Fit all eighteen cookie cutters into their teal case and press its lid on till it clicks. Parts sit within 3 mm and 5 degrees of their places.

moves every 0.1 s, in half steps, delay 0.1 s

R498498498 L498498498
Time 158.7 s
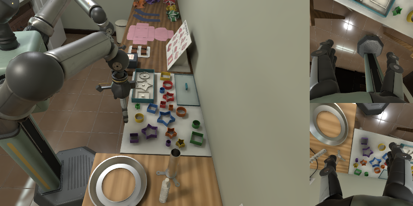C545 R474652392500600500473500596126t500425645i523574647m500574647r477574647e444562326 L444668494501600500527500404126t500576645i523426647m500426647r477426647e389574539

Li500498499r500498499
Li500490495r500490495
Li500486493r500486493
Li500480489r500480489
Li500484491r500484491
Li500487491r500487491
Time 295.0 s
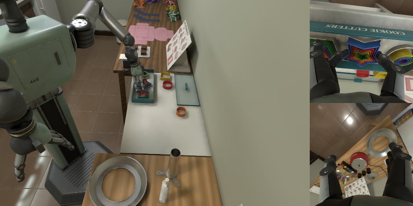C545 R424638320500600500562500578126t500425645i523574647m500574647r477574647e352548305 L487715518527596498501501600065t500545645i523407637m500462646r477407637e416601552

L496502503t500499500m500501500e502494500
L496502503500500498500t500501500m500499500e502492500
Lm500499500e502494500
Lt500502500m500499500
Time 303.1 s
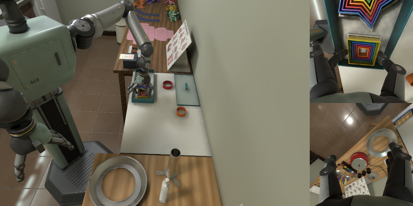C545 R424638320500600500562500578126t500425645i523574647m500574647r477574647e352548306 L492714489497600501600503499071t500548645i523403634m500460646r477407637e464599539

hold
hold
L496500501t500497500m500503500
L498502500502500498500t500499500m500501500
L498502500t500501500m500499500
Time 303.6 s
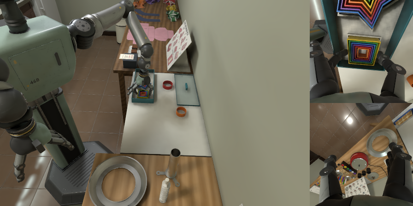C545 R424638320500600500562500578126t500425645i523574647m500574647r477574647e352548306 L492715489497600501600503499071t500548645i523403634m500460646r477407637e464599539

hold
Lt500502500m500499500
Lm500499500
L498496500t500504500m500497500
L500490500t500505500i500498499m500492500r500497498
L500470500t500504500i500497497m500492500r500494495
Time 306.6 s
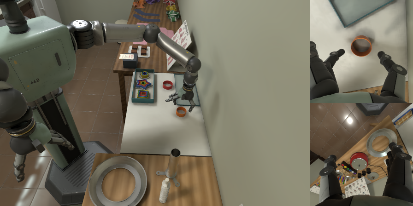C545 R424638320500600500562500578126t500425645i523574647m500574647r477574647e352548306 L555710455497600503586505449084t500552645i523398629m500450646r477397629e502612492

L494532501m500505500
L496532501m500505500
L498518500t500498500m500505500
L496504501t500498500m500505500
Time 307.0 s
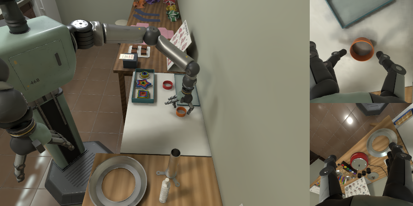C545 R424638320500600500562500578126t500425645i523574647m500574647r477574647e352548306 L555717455496600503586505449075t500548645i523398629m500456646r477397629e502615490

Lt500497500m500505500
Lt500497500m500505500
Lt500497500m500505500
L498498498t500496500m500505500
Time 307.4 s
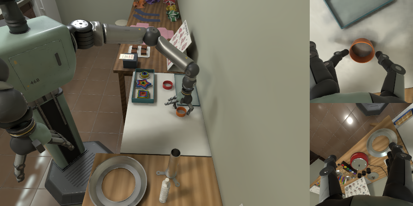C545 R424638320500600500562500578126t500425645i523574647m500574647r477574647e352548306 L555718455497600503586505449067t500546645i523398629m500461646r477397629e502616490

Lt500495500m500505500
L498492500t500500499m500501500
L496468501t500498500i500502502m500504500r500501501
L496442501i500503503r500503503
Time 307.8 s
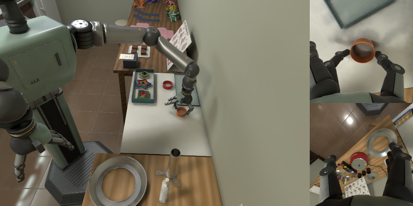C545 R424638320500600500562500578126t500425645i523574647m500574647r477574647e352548306 L555718455497600504586505449062t500543645i523398629m500464647r477397629e502615490

L493424507t500497500i500504504m500505499r500504503e501456514
L488424521i500506505r500504503e495452525
Re504504499 L474452548r500503502e484458546
L459486575t500496500i500503502r500505504e472474566
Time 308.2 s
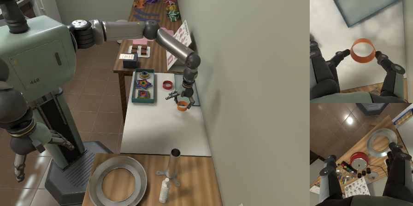C545 R424638320500600500562500578126t500425645i523574647m500574647r477574647e352548306 L554703457497600503586504449061t500544645i523401632m500465646r477402633e501607496

L455498586i500503502m500504500
L453500588
L451498587
L448496583500500502500
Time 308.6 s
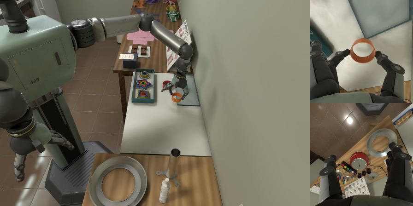C545 R424638321500600500562500578126t500425645i523574647m500574647r477574647e352548305 L545702475497600503586504449061t500543645i523406636m500465647r477406636e492604512

L448498581
L446498581
L445498584
L444498582
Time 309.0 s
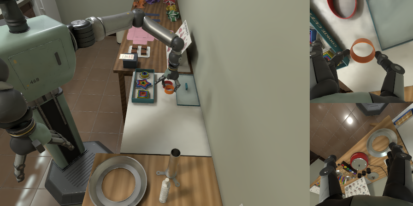C545 R424638320500600500562500578126t500425645i523574647m500574647r477574647e352548305 L534702493496600503586505449061t500543645i523406636m500464647r477407637e479606528

L442500580
L440500581
L438500579e427480542
L436498579e431460535
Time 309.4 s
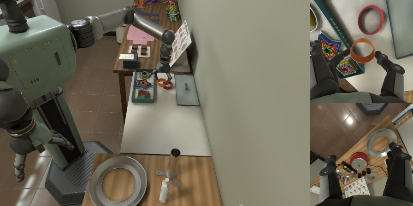C545 R424638320500600500562500578126t500425645i523574647m500574647r477574647e352548305 L522702511496600504586505449061t500543645i523406636m500464647r477407637e464607540

L435498577500500500500e434454529
L435498577e433460525
L433498578e427470524
L431498578e426480520
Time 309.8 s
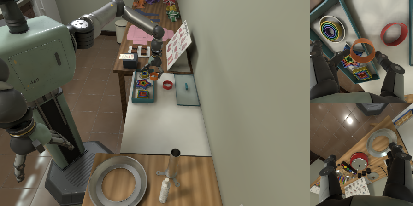C545 R424638320500600500562500578126t500425645i523574647m500574647r477574647e352548305 L506702531496600504586505449061t500543645i523406636m500464647r477407637e444597548

L437500567
L446500557
L463508540
L472516526
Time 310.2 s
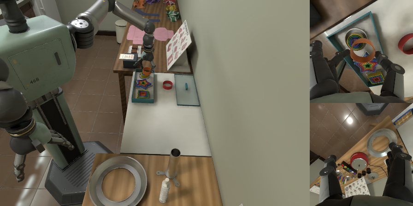C545 R423638320500600500562500578126t500425645i523574647m500574647r477574647e352548305 L495702544496600503586505449061t500543645i523406636m500464647r477407637e434595550

L488512510
hold
L498498500500500498500
hold
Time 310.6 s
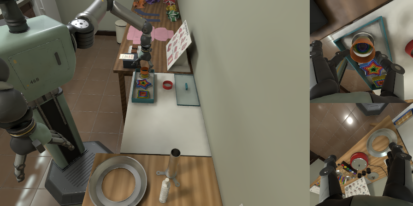C545 R424638320500600500562500578126t500425645i523574647m500574647r477574647e352548305 L492705548496600504586505449061t500543645i523406636m500464647r477407637e432594550

hold
L498500498
L498506498502500502500
L498514500
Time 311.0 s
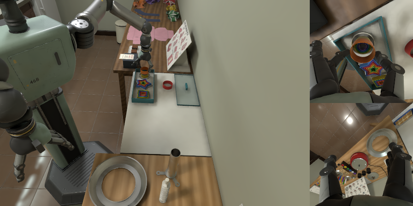C545 R423638320500600500562500578126t500425645i523574647m500574647r477574647e352548305 L492705548496600503586505449061t500543645i523406636m500464647r477407637e432594550

L498520500
L498526498
L498528498e508516500
L498526500
